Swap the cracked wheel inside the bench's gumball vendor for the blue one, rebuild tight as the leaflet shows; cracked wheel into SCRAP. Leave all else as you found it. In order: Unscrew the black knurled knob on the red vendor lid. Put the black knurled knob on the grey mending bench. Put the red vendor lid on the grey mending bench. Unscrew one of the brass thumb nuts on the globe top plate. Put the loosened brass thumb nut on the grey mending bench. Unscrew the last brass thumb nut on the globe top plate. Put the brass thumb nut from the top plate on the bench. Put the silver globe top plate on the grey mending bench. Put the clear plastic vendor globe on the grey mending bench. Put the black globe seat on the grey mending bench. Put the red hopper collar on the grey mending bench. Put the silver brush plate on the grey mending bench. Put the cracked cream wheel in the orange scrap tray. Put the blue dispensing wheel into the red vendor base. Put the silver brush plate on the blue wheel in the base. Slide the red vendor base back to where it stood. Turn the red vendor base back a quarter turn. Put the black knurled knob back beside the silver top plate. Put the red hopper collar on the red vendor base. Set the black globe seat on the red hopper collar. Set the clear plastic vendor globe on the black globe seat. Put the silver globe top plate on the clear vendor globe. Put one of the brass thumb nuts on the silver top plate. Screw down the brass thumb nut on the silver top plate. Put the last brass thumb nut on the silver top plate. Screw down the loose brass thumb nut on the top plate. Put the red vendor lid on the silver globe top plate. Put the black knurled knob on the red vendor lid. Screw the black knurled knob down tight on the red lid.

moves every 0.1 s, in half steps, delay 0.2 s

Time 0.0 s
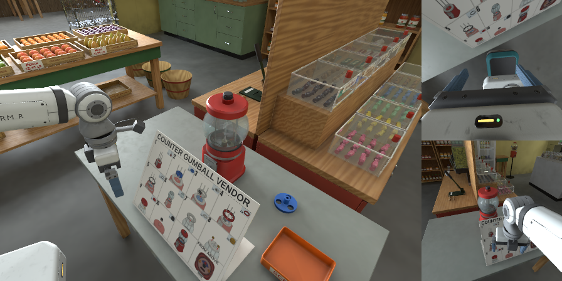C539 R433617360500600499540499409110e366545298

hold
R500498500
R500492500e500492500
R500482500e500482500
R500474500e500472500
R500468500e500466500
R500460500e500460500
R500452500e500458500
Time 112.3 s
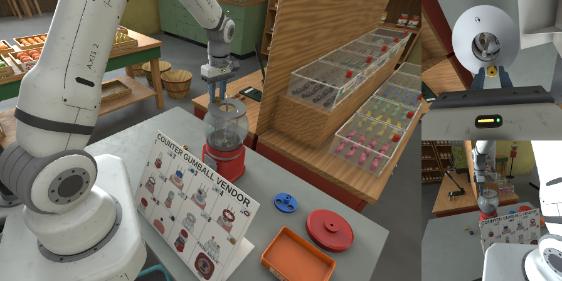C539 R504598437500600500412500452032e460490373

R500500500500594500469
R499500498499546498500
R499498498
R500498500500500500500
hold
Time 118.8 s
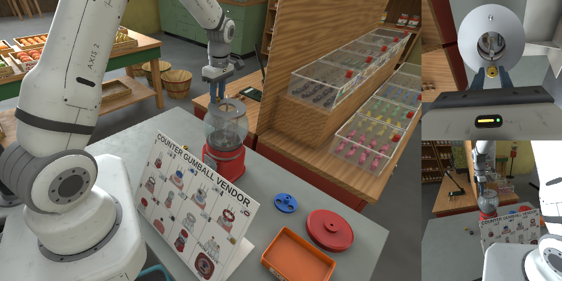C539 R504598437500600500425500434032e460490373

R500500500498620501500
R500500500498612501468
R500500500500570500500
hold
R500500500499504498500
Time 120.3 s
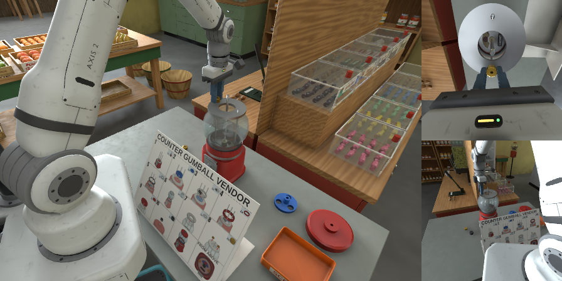C539 R504598437500600500446500416023e460490373

R503498500503380500500
R503498500503380500500
R503498500502380499500
R501498502502380499500
R503498503502380499500
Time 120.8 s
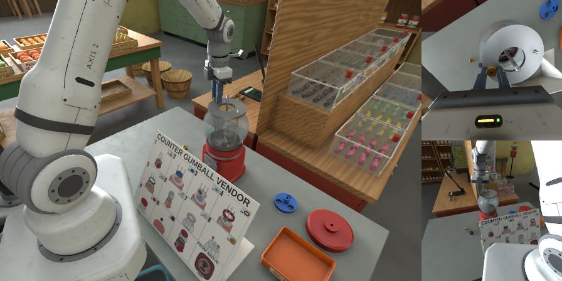C539 R504598437500600499552500415023e460490372

R503498503503380500500
R503498503503380500500
R501498502503380500500
R500498503503380500500
R500498503503380500500
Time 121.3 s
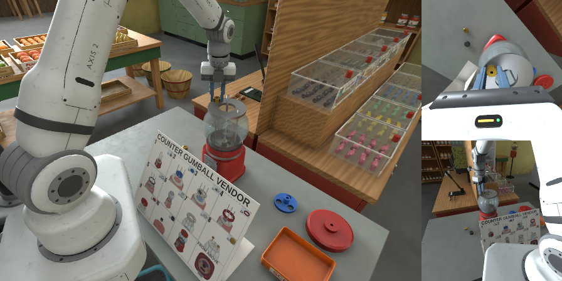C539 R504598437500600499600500510023e460490373

R500498503501380502500
R500498503500380500500
R500498503503380500500
R498498501503380500500
R498498501502380499500
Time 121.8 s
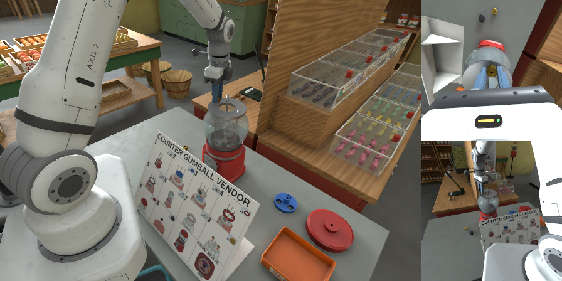C539 R504598437500600499535501594023e460490373

R498498501502380499500
R498498501503388500500
R500498500501430502500
R500498500500474500500
hold
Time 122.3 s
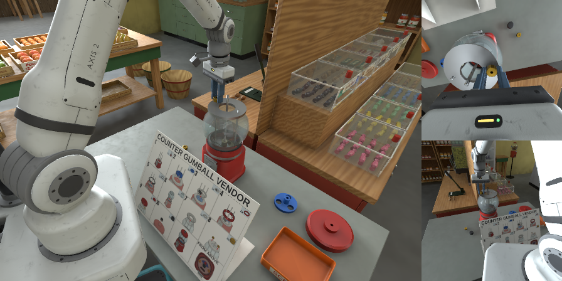C539 R504598437500600499436500577023e460490373

hold
R500498500501500502510
R500498500501500502509
hold
hold
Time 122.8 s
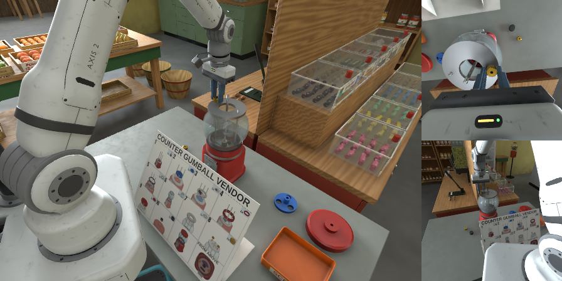C539 R504598437500600500432500573023e460490373

R499500498500508500500
R499500498500550500500
R500500500500596500500
R500500500500616500500
R500500500497620500500
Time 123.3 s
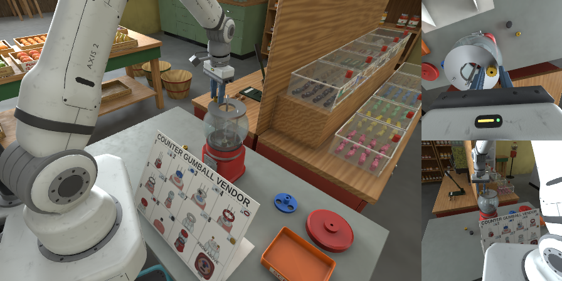C539 R504598437500600500453500588032e460490372

R500500500498620501500
R500500500500620500500
R499500498500620500500
R499500498498620501500
R500500500498620501500
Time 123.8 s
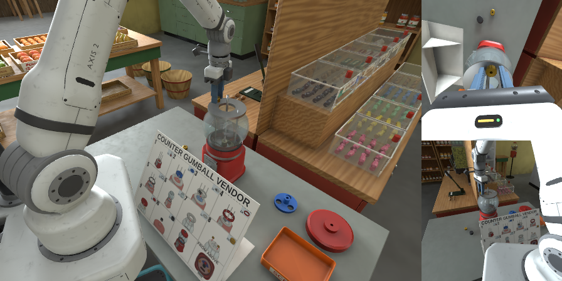C539 R504598437500600500558500581032e460490372

R501500502499620498500
R500498500499620498500
R497498500500620500500
R500500500501620502500
R500500500500620503500
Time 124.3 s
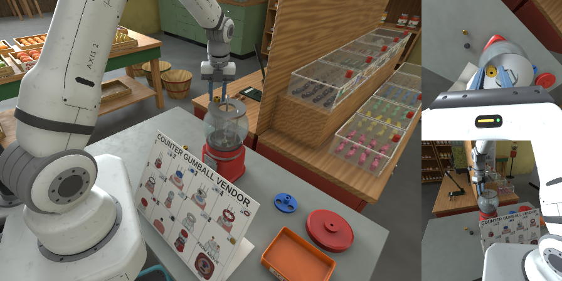C539 R504598437500600500598499483032e460490372

R500500500498620501500
R500500500498620501500
R500500500500620500500
R500500500500620500500
R499500498500620500500
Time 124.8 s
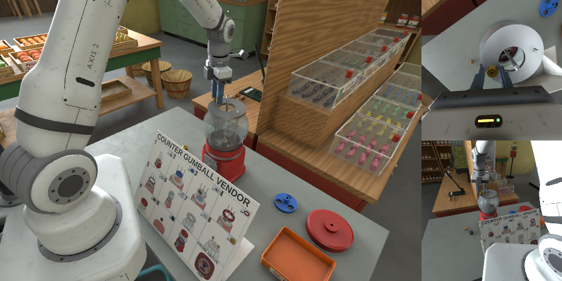C539 R504598437499600500527500404032e460490373

R500500500498620501500
R500498500498620501500
R500498500500620500500
R499500498499620498500
R499500498500618500500
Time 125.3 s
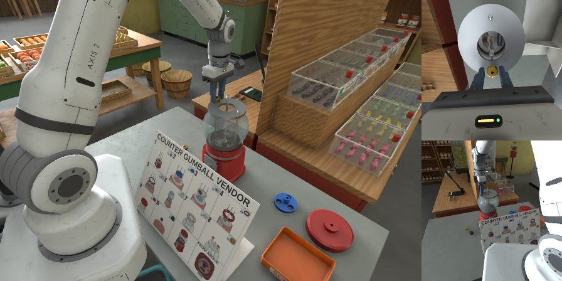C539 R504598437499600500425499434032e460490373

R500500500500618500500
R501500502500612500468
R500500500500572500500
hold
hold
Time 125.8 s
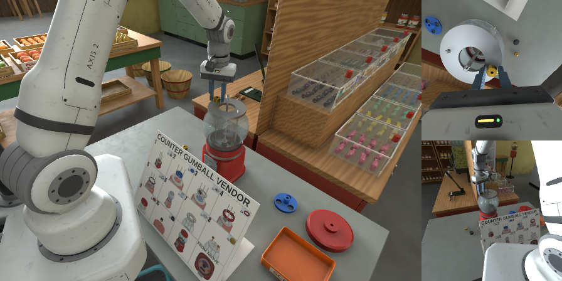C539 R504598437500600500405500532025e460490372

R500498500500492500500
R500498500500450500500
R500498500500404500500
R500498500500384500500
R502498499500382500500
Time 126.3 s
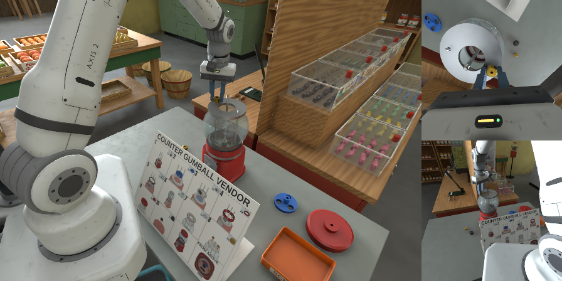C539 R504598437500600500401500512023e460490372

R502498499500380500500
R502498499502380499500
R502498499502380499500
R503498500502380499500
R503498500502380499500
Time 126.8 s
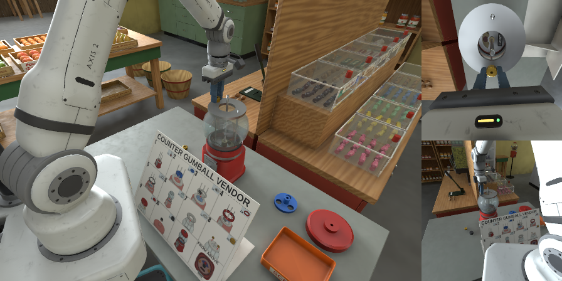C539 R504598437500600500445500416023e460490372

R503498500502380499500
R503498500502380499500
R501498502503380500500
R501498502503380500500
R501498502503380500500
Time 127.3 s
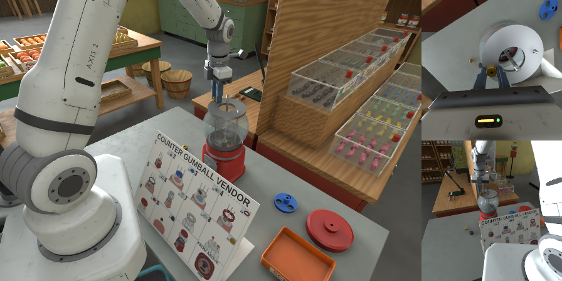C539 R504598437500600499552499414023e460490373

R501498502503380500500
R501498502503380500500
R501498502503380500500
R500498503503380500500
R500498503500380500500
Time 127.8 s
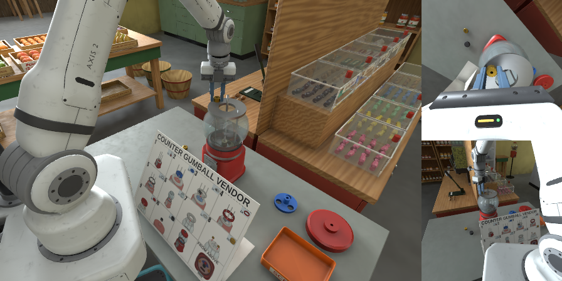C539 R504598437500600500600500509023e460490372

R500498503500380500500
R500498503503380500500
R500498503503380500500
R498498501501380502500
R498498501502380499500
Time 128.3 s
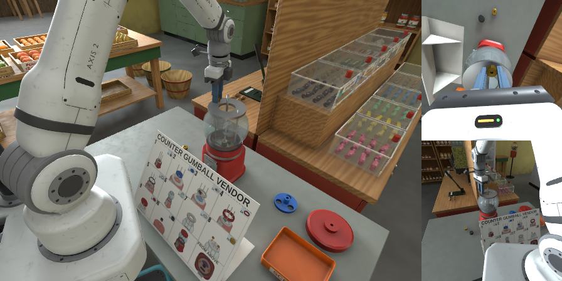C539 R504598437500600500535500594023e460490372

R498498501503380500500
R500498500500388500500
R500494500500430500500
R500492500500474500500
hold
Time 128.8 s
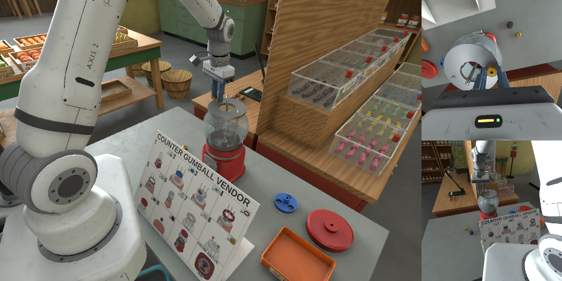C539 R504597437500600500436500577023e460490372

R499498498
hold
hold
R500486500
R500474497500502500500
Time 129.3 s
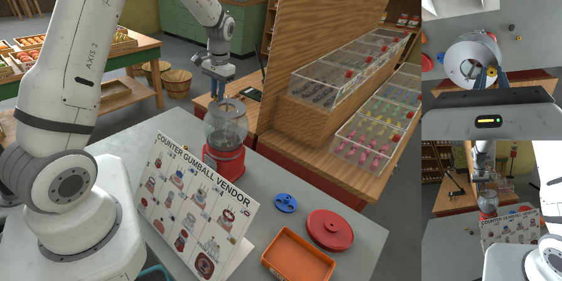C539 R504596437500600500432500574023e460489372

R494472484500512500500
R490476467500524500500
R486484444500538500500
R485494424498554501500
R502498409498568501500
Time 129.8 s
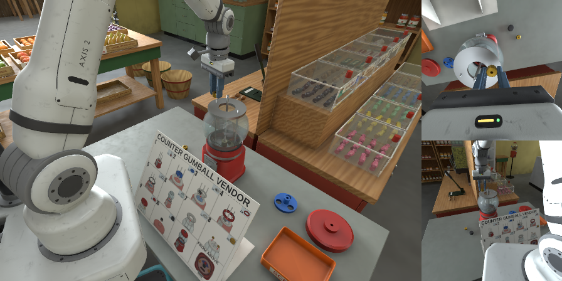C539 R503591432500600500442500582023e458486368

R522498402500576500500
R545498404500576500500
R558500408497574500500
R565504413497576500500
R566508415497578500500
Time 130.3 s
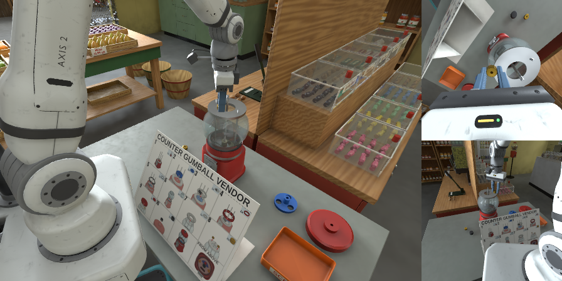C539 R508590408500600501504499600023e455480354

R565524419499584498500
R562544431499590498500
R555568451498592501500
R545588467498590501500
R534600484499584498500
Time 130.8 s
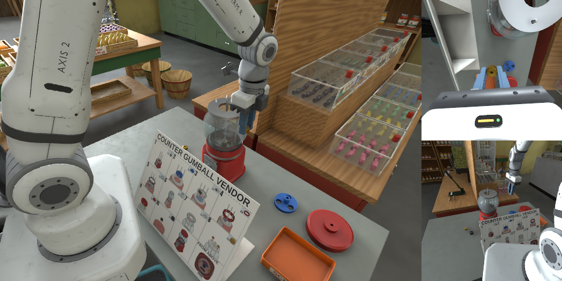C539 R525598387500600500574500568023e463480348

R526604496499578498500
R523604502499576498500
R524606503500576500500
R521606503500574500500
R521604503499574498500
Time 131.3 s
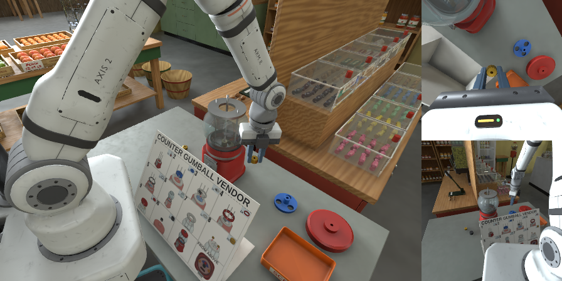C539 R533625384499600499600501498023e481493355

R521604503500574497500
R521604503502574499500
R521600503500572500500
R520594504500566500500
R515582503502552499500
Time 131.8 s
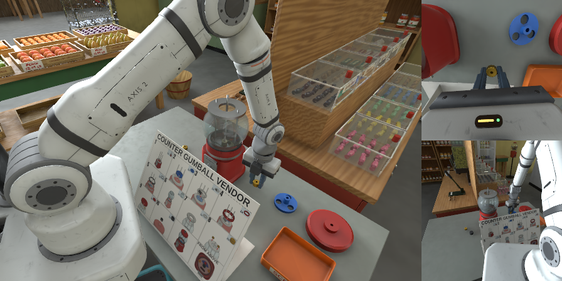C539 R539654385499600500575500434023e498512363

R510568499500538497500
R504552499499520498500
R500542500500506500500
R500532500
R500524500
